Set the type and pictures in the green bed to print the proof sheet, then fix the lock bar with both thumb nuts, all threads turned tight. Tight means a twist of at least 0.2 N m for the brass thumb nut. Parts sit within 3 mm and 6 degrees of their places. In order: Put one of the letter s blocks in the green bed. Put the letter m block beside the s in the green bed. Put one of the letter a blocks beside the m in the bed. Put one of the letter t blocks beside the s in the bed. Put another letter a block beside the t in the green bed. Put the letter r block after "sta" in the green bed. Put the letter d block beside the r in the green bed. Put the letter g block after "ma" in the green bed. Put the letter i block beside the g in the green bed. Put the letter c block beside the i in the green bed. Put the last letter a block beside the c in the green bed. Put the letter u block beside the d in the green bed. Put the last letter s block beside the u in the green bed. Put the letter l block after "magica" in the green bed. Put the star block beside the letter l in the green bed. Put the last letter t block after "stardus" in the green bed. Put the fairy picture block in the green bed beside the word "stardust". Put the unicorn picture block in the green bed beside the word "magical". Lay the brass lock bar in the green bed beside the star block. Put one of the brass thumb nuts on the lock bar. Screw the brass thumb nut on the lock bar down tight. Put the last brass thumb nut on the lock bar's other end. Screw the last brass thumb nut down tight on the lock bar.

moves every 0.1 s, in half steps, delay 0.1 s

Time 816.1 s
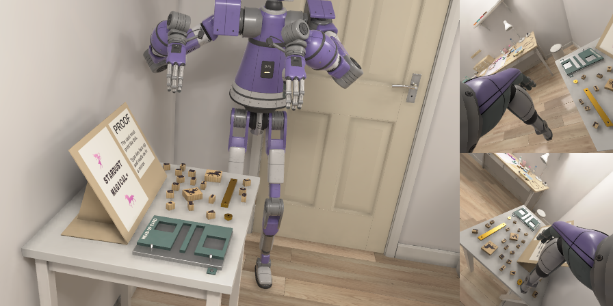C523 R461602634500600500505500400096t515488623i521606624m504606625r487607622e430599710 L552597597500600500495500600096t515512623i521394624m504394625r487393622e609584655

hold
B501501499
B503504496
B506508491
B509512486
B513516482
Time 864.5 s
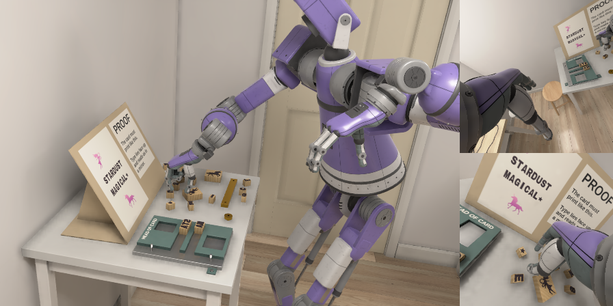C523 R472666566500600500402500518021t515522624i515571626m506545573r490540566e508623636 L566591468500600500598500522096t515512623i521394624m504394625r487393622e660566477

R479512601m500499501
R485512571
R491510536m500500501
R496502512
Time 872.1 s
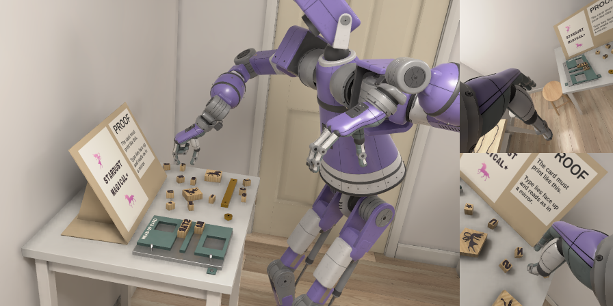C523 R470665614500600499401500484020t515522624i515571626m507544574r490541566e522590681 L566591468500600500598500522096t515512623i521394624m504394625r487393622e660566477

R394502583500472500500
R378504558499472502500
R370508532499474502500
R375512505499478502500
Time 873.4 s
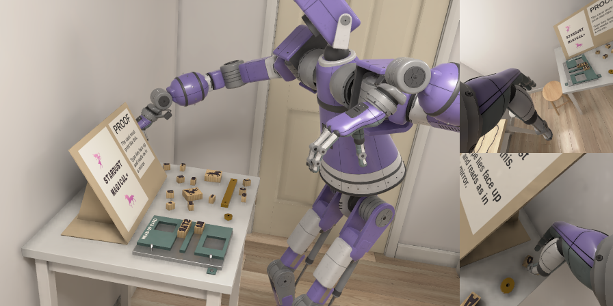C523 R424668627500600500412500453020t515522624i515571626m507544574r490541566e509597667 L566591468500600500598500522096t515512623i521394624m504394625r487393622e660566477

R502534501e496508491
R500536500
R497526501t500502500i500497500
R499516502t500505500i500494500
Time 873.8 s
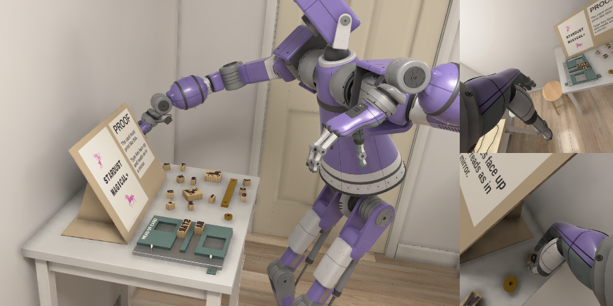C523 R424674627501600500412500452020t515522624i515571626m507544574r490541566e508599665 L565591468500600500598500522096t515512623i521394624m504394625r487393622e660566477

R502510501
Rt499504500i500494500
Rt500504500i501494500
Rt500504500i501494500
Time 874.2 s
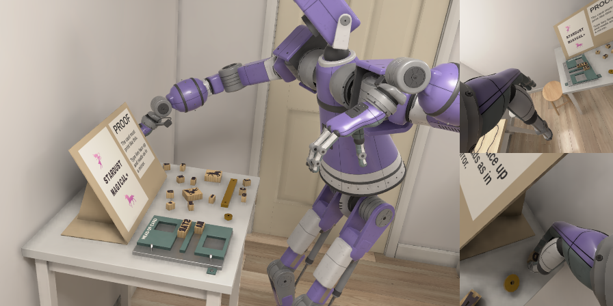C523 R424676628500600500412500452012t515527624i515566626m507544574r490541566e508600664 L566591468500600500598500522096t515512623i521394624m504394625r487393622e660566477

Rt500501500i500497499
R500498500t501506499i501493498m500500499r500500499
R500492500t501510497i501489496m500500497r500500497
R500482500t501512497
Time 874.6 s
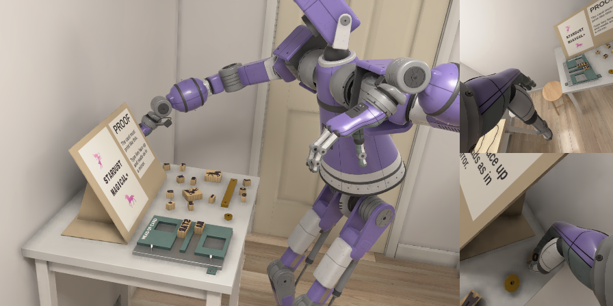C523 R424676628500600500412500452011t515527625i515563626m507544574r490541566e508600664 L566591468500600500598500522096t515512623i521394624m504394625r487393622e660566477

R500466500t501513497i502488497m500500497r500500497
R503456499m500500497r500500497
R521464506500504500500m500500497
R547480508500510500500m500500497r500500497
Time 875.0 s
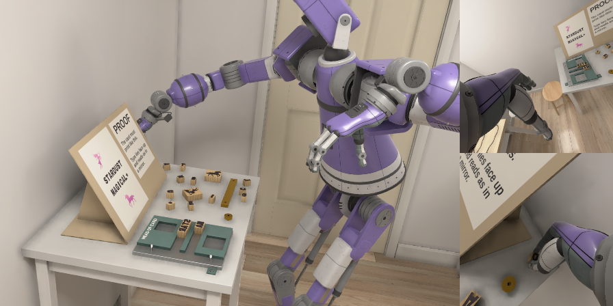C523 R424669627500600500412500452010t515529624i516563626m507544570r490541562e509597667 L565591468500600500598500522096t515512623i521394624m504394625r487393622e660566477

R584484511500518500500
R614480505500524500500m500500497r500501497
R629480493498528499500
R628484476498530499500m500500497r500501498
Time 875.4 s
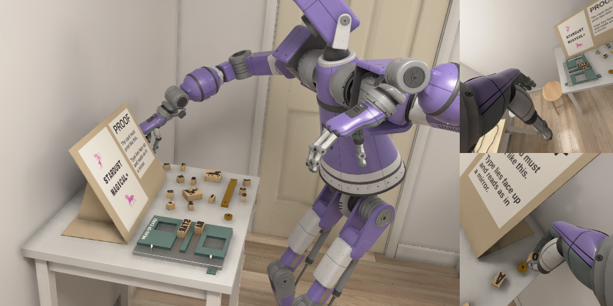C523 R439665629500600501407500463010t515529625i516563626m507544567r490541559e518588679 L565591468500600500598500522096t515512623i521394624m504394625r487393622e660566477

R621490455499528497500
R610492436499528497500m500501498r500501498
R595496417501526498500
R581496400501524498500
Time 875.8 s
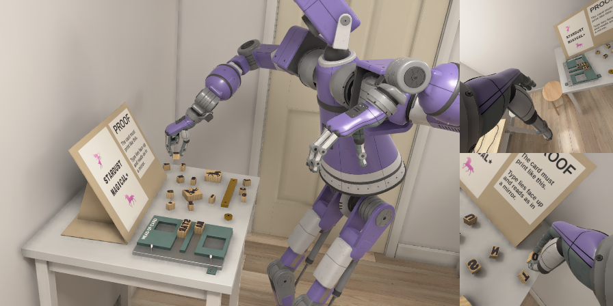C523 R464662621500600500402500482010t515529625i516563626m507544563r490542557e525582684 L566591468500600500598500522096t515512623i521394624m504394625r487393622e660566477

R565498387501520498500e458598441
R551498380500518500500e452608418
R538500374500516500500e451612393
R531500370501514498500e455608375
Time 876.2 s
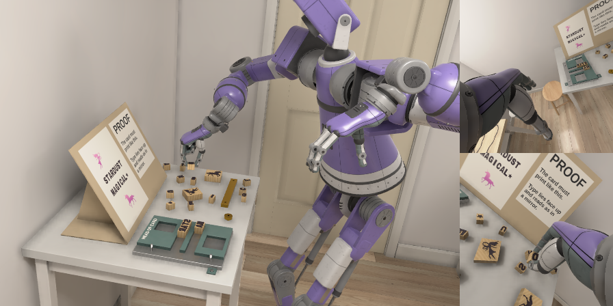C523 R478661599500600500400500498010t515529625i516563626m507545563r490543555e518600673 L566591468500600500598500522096t515512623i521394624m504394625r487393622e660566477

R522502370501512498500e460592364
R517502368501510498500e467574356
R507502369500508500500e476554356
R503504372502506501500e484538361
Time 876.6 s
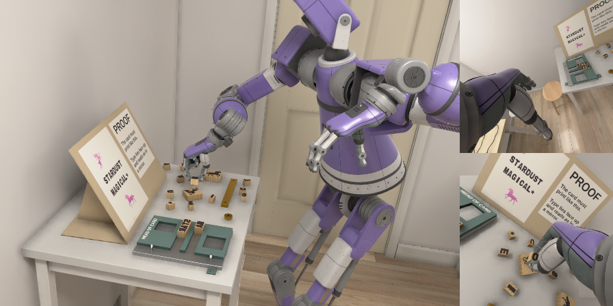C523 R483662572500600500400500507010t515529625i516563626m507545563r490543555e509619646 L565591468500600500598500522096t515512623i521394624m504394625r487393622e660566477

R500506370500506500500e491524361
R495506370500506500500e498510365
R492508369499506502500e504500366
R489510369499504502500e510490371
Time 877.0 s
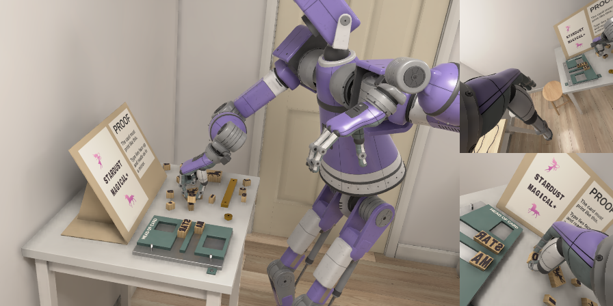C523 R483663545501600501401501512010t515529625i516563626m507545563r490543555e507625617 L566591468500600500598500522096t515512623i521394624m504394625r487393622e660566477

R487510377e515484380
R486508388497502501500e518478393
R488508416497502501500e516478419
R492506445497502501500e507476445
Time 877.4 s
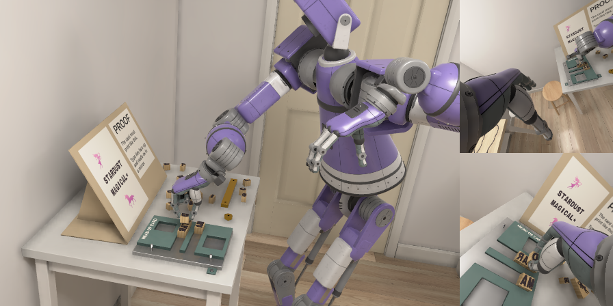C523 R481665520501600501401500514010t515529625i516563626m507545563r490543555e510622591 L565591468500600500598500522096t515512623i521394624m504394625r487393622e660566477

R495504473
hold
hold
hold
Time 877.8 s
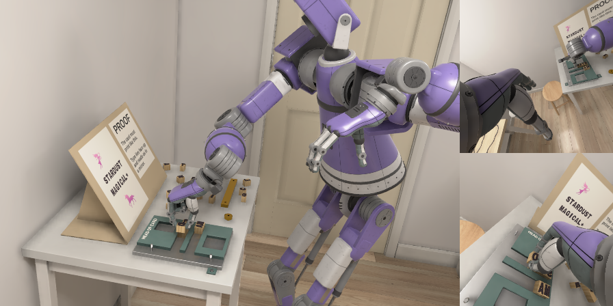C523 R480665512500600500401500515010t515529625i516563626m507545563r490543555e511618584 L565591468500600500598500522096t515512623i521394624m504394625r487393622e660566477

Rt502512497
R500502500
R498514499500502500500e497494496
R497526501500506500500e494490495
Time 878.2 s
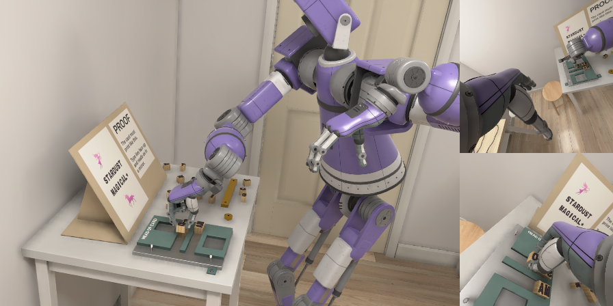C523 R480665512500600500401500515010t516529625i516563626m507545563r490543555e511619584 L566591468500600500598500522096t515512623i521394624m504394625r487393622e660566477

R497528501e496492496
R500524500e496496498
R500518500e496496498
R501516503e496496500
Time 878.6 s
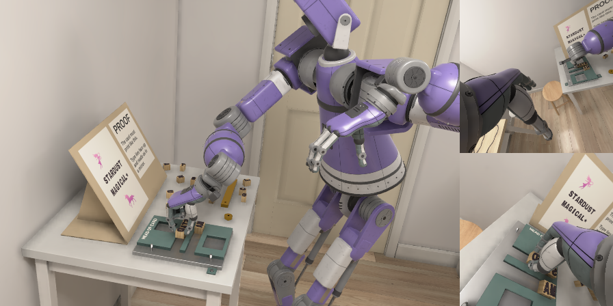C523 R480671512500600500402500518010t516529625i516563626m507545563r490543555e510617583 L565591468500600500598500522096t515512623i521394624m504394625r487393622e660566477

Re495492502
R500504504
hold
hold
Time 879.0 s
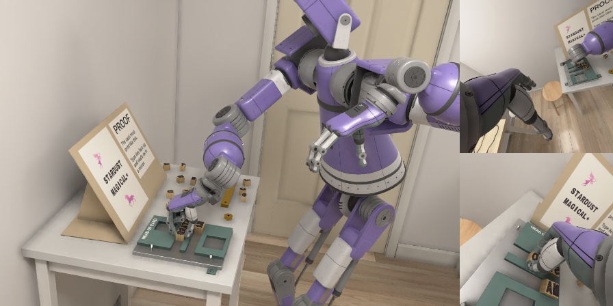C523 R480673513500600500402500518010t516529625i516563626m507545563r490543555e509616584 L566591468500600500598500522096t515512623i521394624m504394625r487393622e660566477

hold
Rt501506498i501494498e495492497
R500502500t500501500i500500501
Rt500499500i500501500
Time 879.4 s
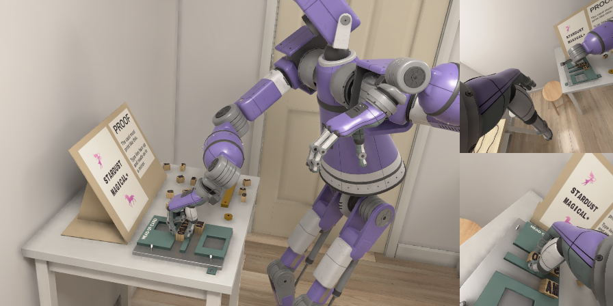C523 R480673513500600500402500518010t516528625i516563626m507545563r490543555e509616584 L566591468500600500598500522096t515512623i521394624m504394625r487393622e660566477

R503500499t500499500i500502500
R503498499t500498500i500502499
R503492499t500497500i500503500
R500482500t500496500i500505500m500499504r500499504
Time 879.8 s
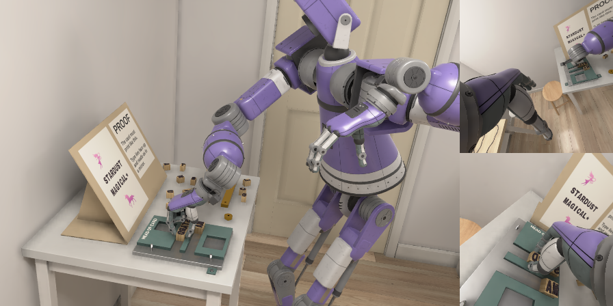C523 R480673513500600500402500518014t516526625i516565626m507545563r490543555e508615584 L565591468500600500598500522096t515512623i521394624m504394625r487393622e660566477

R500474500t499499500i499504500m500499506r500497506e487486500
R500468500m499500506r500497507
R500464500m499500506r500499506
R498466499m500500502r500500504
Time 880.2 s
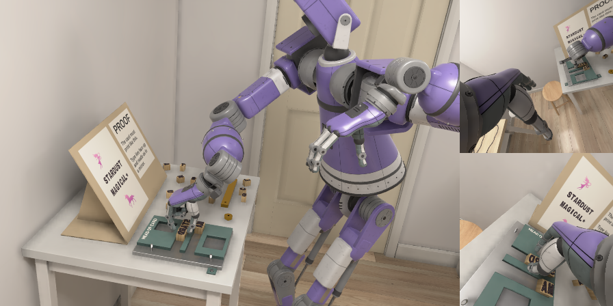C523 R480668513500600500402500518018t515524625i515569626m507544568r490540561e506613584 L565591468500600500598500522096t515512623i521394624m504394625r487393622e660566477

R500468500i500499500m500500502r500501503
R500480500m500500502
Rm500499503
Rm500500502
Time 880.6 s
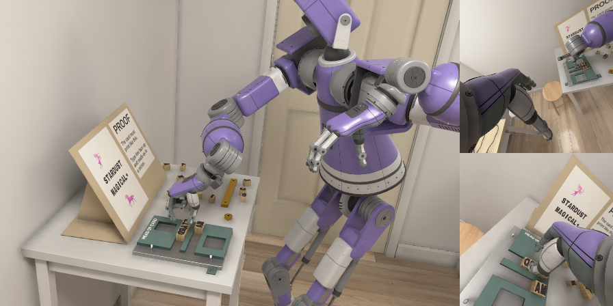C523 R480662513500600500402500518017t515524625i515569626m506544571r490540566e505611584 L566591468500600500598500522096t515512623i521394624m504394625r487393622e660566477

R500500500m500500502
hold
B500502500
B501507499
B502513498
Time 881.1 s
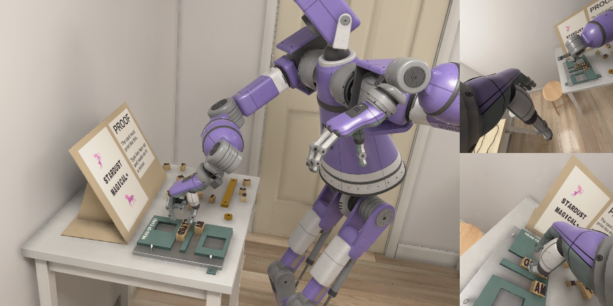C523 R480662513500600500402500518017t515524625i515569626m506543574r490541566e505611584 L566591468500600500598500522096t515512623i521394624m504394625r487393622e660566477

B503519498
B503524497
B504528496
B505531496
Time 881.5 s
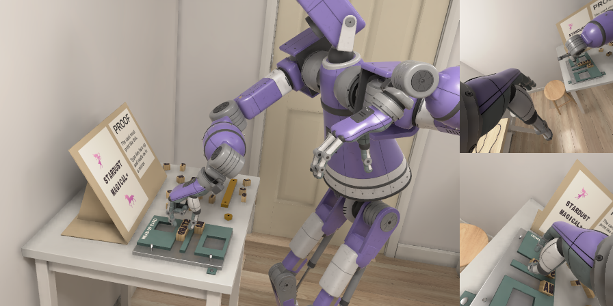C523 R482662505500600500402500519017t515524625i515569626m506543574r490541566e507611578 L567591460500600500598500521096t515512623i521394624m504394625r487393622e661566470

B505534496
B505536495
B506537495
B506538495
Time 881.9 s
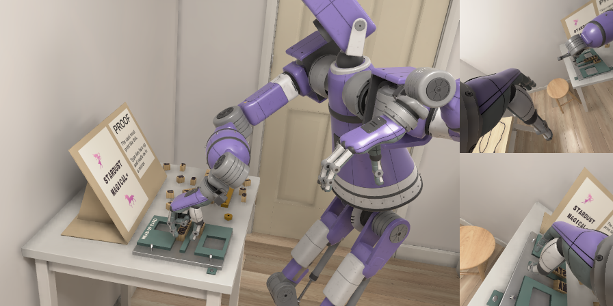C523 R484662493500600500402500520017t515524625i515569626m506543574r490541566e510611565 L569591446500600500598500520096t515512623i521394624m504394625r487393622e663566455

B505537495
B505537495
B505535496
B505532496
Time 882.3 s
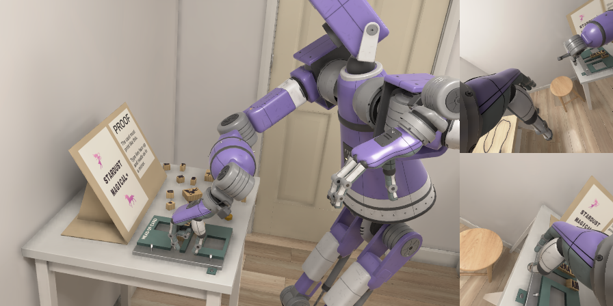C523 R487662479500600500402500521017t515524625i515569626m506543574r490541566e514611551 L571591431500600500598500518096t515512623i521394624m504394625r487393622e665566439

B505528496
B504525496
B503520498
B502514498
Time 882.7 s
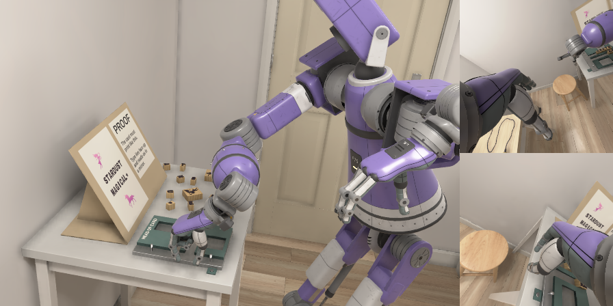C523 R488662468500600500403500522017t515524625i515569626m506543574r490541566e516611540 L572591420500600500599500517096t515512623i521394624m504394625r487393622e666566426

B501509499
hold
hold
hold
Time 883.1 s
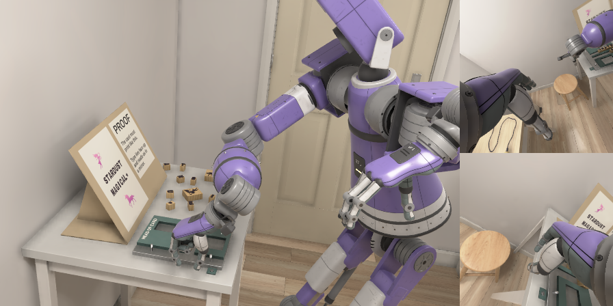C523 R489662466500600500403500523017t515524625i515569626m506543574r490541566e517611536 L572591417500600500599500517096t515512623i521394624m504394625r487393622e667566421

R500498518500484500500
R502498537500464500500
R504498569500438500500
R508496591500420500500e459486658
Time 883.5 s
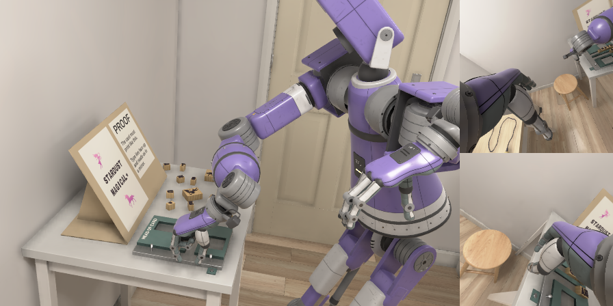C523 R489661471500600500400500506017t515524625i515569626m506543574r490541566e515612543 L572591417500600500599500517096t515512623i521394624m504394625r487393622e667566422

R513498609501410498500e467468683
R515498613501410498500e487456683
R520500617499412497500e508448678
R524502622499416497500e525438666
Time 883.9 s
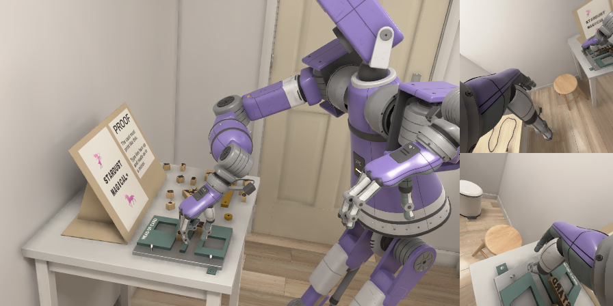C523 R492661493499600500416500446017t515524625i515569626m506543574r490541566e509606577 L572591417500600500599500517096t515512623i521394624m504394625r487393622e667566422

R528504623499420497500e537430650
R528504623499426497500
R532506621499436497500
R534506620498446499500
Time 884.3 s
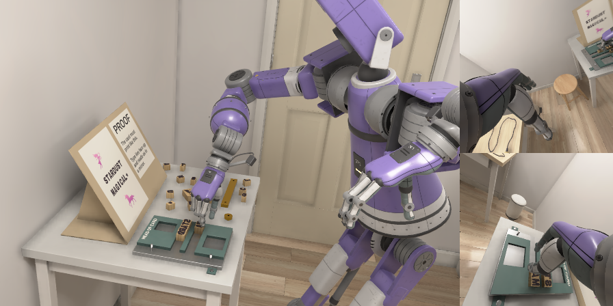C523 R498662518500600500458500409017t515524625i515569626m506543574r490541566e516593608 L572591417500600500599500517096t515512623i521394624m504394625r487393622e667566422

R537506619500454500500
R538508617501462498500
R542510617501470498500
R548512615501476498500
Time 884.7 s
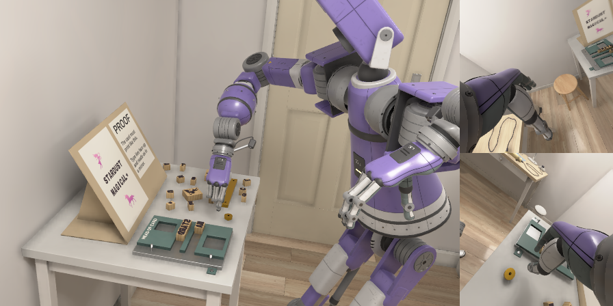C523 R507663543499600500487500401017t515524625i515569626m506543574r490541566e529582626 L572591417500600500599500517096t515512623i521394624m504394625r487393622e667566422

R551512613501484498500
R554514612
R552516602501500498500
R551518595501504498500
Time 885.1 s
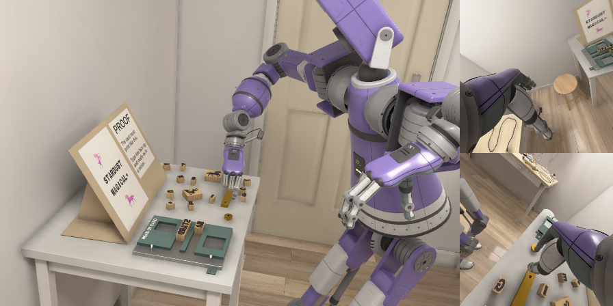C523 R517666566500600500496500400017t515524625i515569626m506543574r490541566e547575638 L572591417500600500599500517096t515512623i521394624m504394625r487393622e667566422

R537514570500506500500
R525510548500506500500
R513506524e522500504
hold
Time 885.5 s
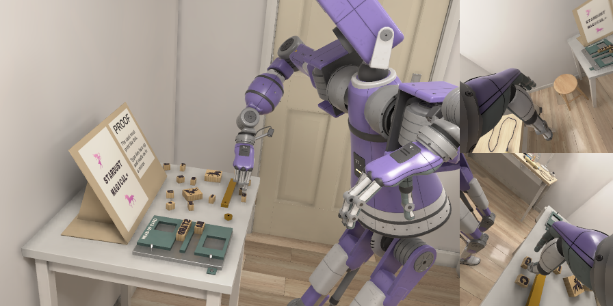C523 R525668579500600500492500400017t515524625i515569626m506543574r490541566e559569642 L573591417500600500599500517096t515512623i521394624m504394625r487393622e667566422

hold
hold
R500518500
R500534500500502500500
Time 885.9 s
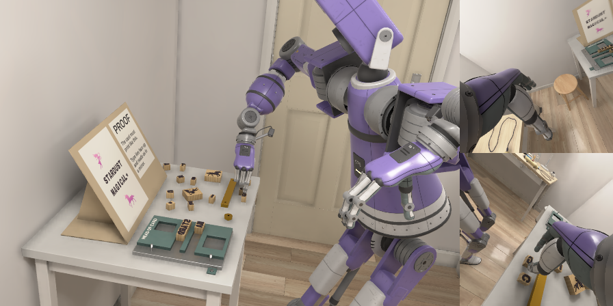C523 R525668579500600500492500400017t515524625i515569626m506543574r490541566e561570642 L572591417500600500599500517096t515512623i521394624m504394625r487393622e667567421

R499534502
R499526502t500504500i500495500
R500516500t500506500i500493500
R501510498t500506500i500493500
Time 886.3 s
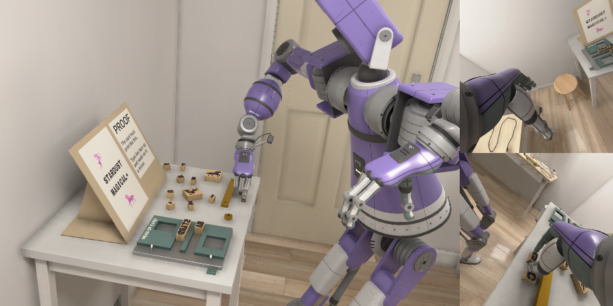C523 R525675580500600500492500400014t515526625i515567626m506543574r490541566e557572641 L572591417500600500599500517096t515512623i521394624m504394625r487393622e667567422

Rt500506500i501492500
Rt501504498i501494498
Rt501508497i502490496m500500497r500500498
Rt501513496i502487495r500500497
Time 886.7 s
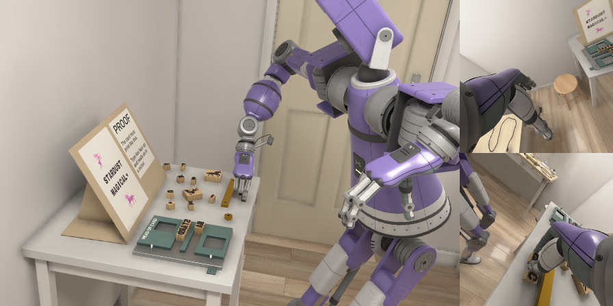C523 R525676579500600500492500400010t515528625i515563626m506543574r490541566e556573641 L572591417500600500599500517096t515512623i521394624m504394625r487393622e667567422

R500498500i501489496m500500497
R500492500m500500497r500500497
R500482500t501512497m500500497r500500497
R500468500i502489497m500500497
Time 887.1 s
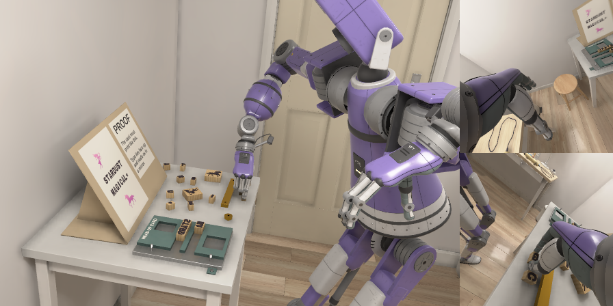C523 R525675579500600500491500400010t515529624i515562625m507544570r490541562e556572641 L572591417500600500599500517096t515512623i521394624m504394625r487393622e667567422

R497458496500498500500m500500497r500501497
R489462481500494500500
R477472457500490500500t501512497m500500497r500501497
R459476426
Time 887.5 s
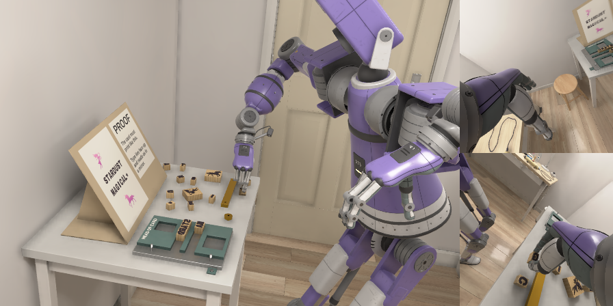C523 R523667577500600500494500400010t515529624i516563625m507544567r490542559e559570642 L573591417500600500599500517096t515512623i521394624m504394625r487393622e667567421

R444474401501502498500m500500497r500501498
R443480398501520498500
R445486404500536500500
R454492417499544502500m500501499r500501499
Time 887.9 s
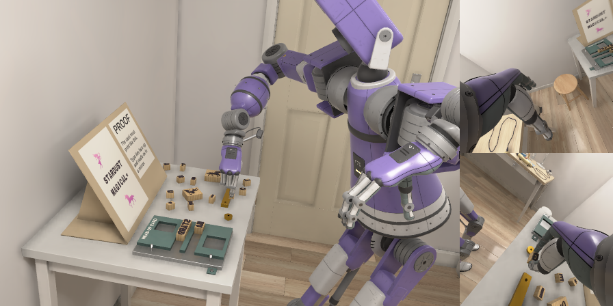C523 R513663558501600501488501401010t515529624i516563626m507544564r490543556e546575637 L572591417500600500599500517096t515512623i521394624m504394625r487393622e667567421

R461494429499548502500
R468496439499550502500
R469498445499552502500
R468500439500564500500e459552457
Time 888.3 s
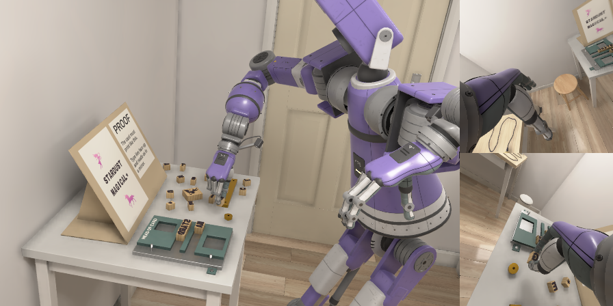C523 R505662544500600501456501410010t515529624i516563626m507545563r490543556e535581631 L572591417500600500599500517096t515512623i521394624m504394625r487393622e667567421

R462502432500582500500e452574440
R460504429499596502500
R460508431499600502500
R467510441499596502500
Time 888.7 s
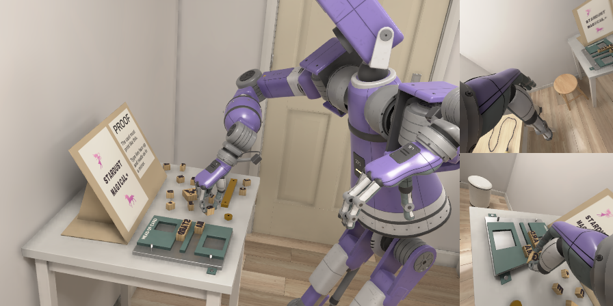C523 R497662530501600500414501450010t515529624i516563626m507545563r490543556e525595619 L572591417500600500599500517096t515512623i521394624m504394625r487393622e667566422

R472514448502590501500e461576380
R479514461502574501500e474556395
R486512471502554501500
R495510488503530499500t502512497
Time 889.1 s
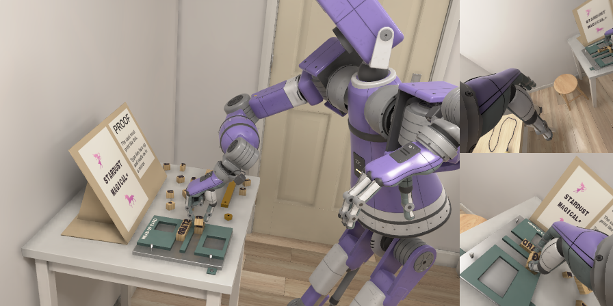C523 R491664519500600499400500506010t515529624i516563626m507545563r490543556e517610596 L572591417500600500599500517096t515512623i521394624m504394625r487393622e667566422

R498504495503514499500
R500502500
hold
hold
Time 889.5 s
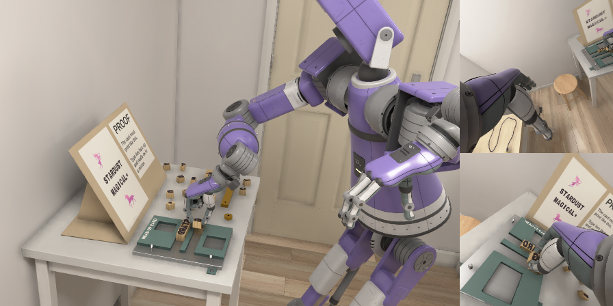C523 R491665518500600500401500516010t515529624i516563626m507545563r490543556e517613590 L572591417500600500599500517096t515512623i521394624m504394625r487393622e667566422

hold
R502514501
R502526501500504500500
R502530501
R500526500
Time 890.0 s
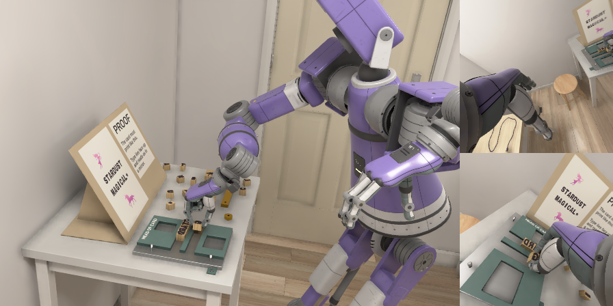C523 R491668518500600500401500517010t515529624i516563626m507545563r490544556e517614590 L572591417500600500599500517096t515512623i521394624m504394625r487393622e667566422

R499520502
R501512503
R501506503
R501504503
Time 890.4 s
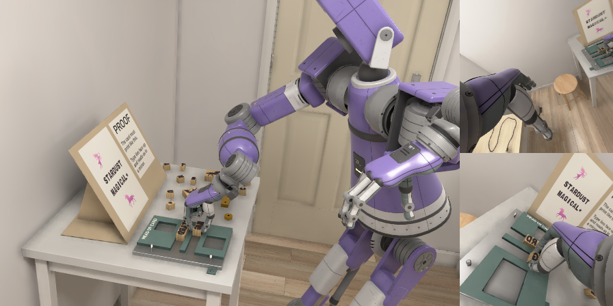C523 R491672519500600500402500517010t515529624i516563626m507545563r490544556e518616590 L572591417500600500599500517096t515512623i521394624m504394625r487393622e667566422

hold
hold
hold
Rt501506499i501494499
R502502501t499500500i500499500
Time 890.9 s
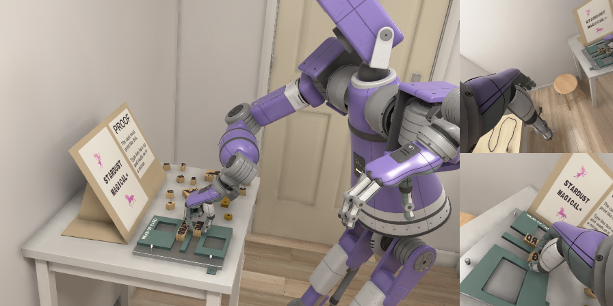C523 R491672519500600500402500517010t515529624i516563626m507545563r490544556e519616590 L572591417500600500599500517096t515512623i521394624m504394625r487393622e667566422

R502500501t500499500i500501500
R504498500t500498500i500501500
R503496499t500498500i500502500
R502492501t500498500
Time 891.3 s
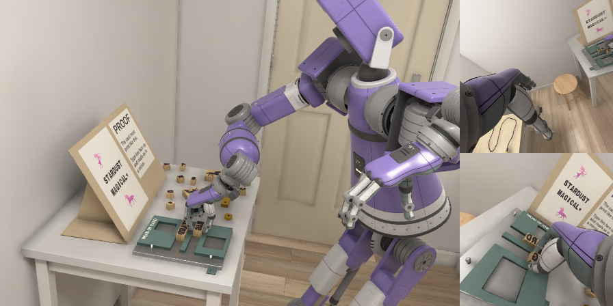C523 R491672519500600500402500517013t515527625i516565626m507545563r490543556e519616590 L572591417500600500599500517096t515512623i521394624m504394625r487393622e667566422

R500482500t500499500i500502499
R499476502500496500500m500499503r500499502
R500480509500482500500t500497500i500505500m500500506r500499505e495476524
R502488519500462500500m500500506r500499505e499464551
